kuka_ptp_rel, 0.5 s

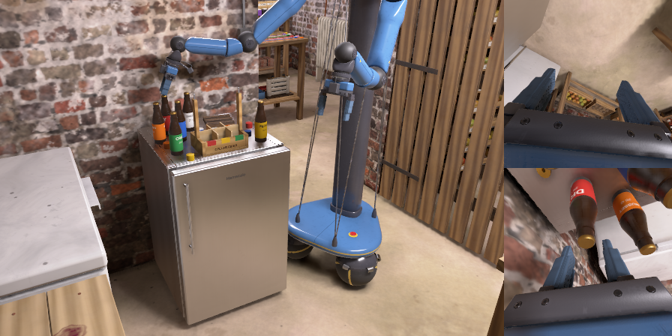R joints 37 44 55 1 -75 -2, 629 -623 1062, 32 -22 -92, 58 82 0, 44. L joints 0 16 109 0 -109 0, 558 216 1094, 27 0 -96, 0 100 0, 94. Torso joints 831. Base. Camera 1939 913 1626, -71 -55 -44, -61 79 -1

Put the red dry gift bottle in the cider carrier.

R: PTP_REL {A1 -0.10, A2 -0.20, A3 -3.69, A4 -0.42, A5 4.16, A6 0.01}
R: GRIP(3.7)
L: PTP_REL {A1 0.04, A2 -0.04, A3 0.07, A4 0.03, A5 -0.02, A6 -0.03}
